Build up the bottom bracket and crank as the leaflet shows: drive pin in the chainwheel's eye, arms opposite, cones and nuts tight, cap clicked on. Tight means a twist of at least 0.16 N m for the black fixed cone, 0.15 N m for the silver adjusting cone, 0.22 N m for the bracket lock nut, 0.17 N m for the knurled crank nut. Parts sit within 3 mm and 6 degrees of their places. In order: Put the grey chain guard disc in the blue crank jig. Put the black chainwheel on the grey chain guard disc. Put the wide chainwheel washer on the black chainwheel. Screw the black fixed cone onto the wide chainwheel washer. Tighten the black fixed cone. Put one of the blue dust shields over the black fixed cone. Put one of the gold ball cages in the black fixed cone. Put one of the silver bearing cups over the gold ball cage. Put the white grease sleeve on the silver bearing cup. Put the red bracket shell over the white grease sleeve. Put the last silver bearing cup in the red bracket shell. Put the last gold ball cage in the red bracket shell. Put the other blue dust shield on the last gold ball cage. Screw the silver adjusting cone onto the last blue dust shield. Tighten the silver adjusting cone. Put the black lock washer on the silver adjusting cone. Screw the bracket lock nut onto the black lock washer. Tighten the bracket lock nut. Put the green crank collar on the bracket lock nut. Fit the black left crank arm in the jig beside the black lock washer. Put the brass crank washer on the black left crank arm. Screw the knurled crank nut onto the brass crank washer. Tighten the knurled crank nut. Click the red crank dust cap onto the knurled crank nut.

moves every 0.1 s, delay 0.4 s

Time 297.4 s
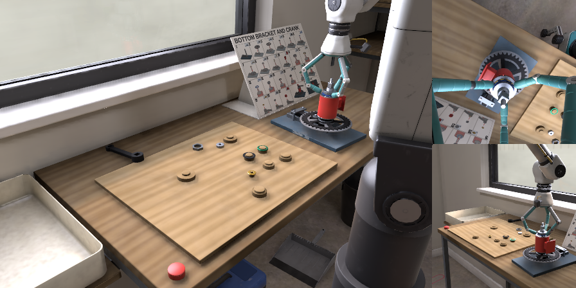C527 R590603524500600500432500427046t500470667i525515667m475515668e630467473

R499499499500430500500
R500498499500430500500
R500499499501429500500
R500498498501429500500e504511499
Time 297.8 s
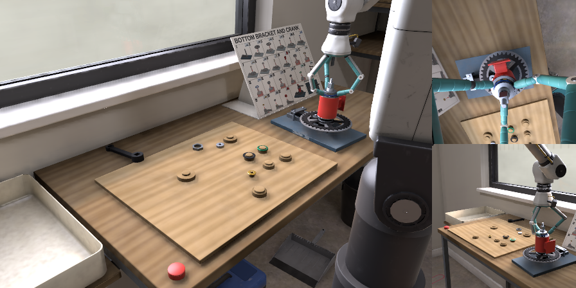C527 R590603524500600500506500400046t500470667i525515667m475515668e633470471

R499498498500429500500
R500498498500430500500
R499499499500430500500e503512500
R499499499500430500500
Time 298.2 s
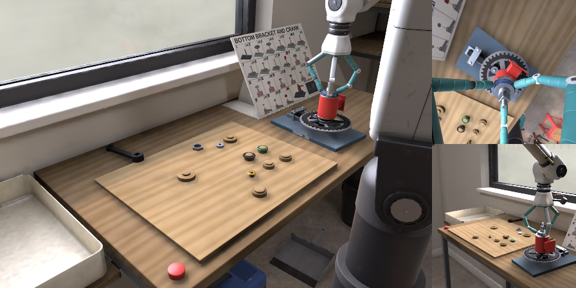C527 R590603524500600500575500434046t500470667i525515667m475515668e635473471

R499499499500430500500
R500499499500429500500e502510500
R500499499501429500500
R499498499501429500500
